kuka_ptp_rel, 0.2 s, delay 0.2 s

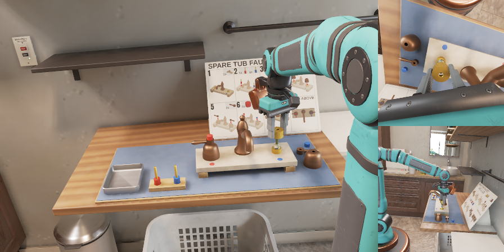R joints 7 -7 115 0 72 -27, 571 -63 881, 0 0 -100, -35 94 0, 37. Camera -289 292 1364, 90 -8 -44, -14 -99 -9

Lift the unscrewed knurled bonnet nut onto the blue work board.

PTP_REL {A1 2.70, A2 -2.16, A3 2.79, A4 0.03, A5 -0.55, A6 2.07}
GRIP(0.0)
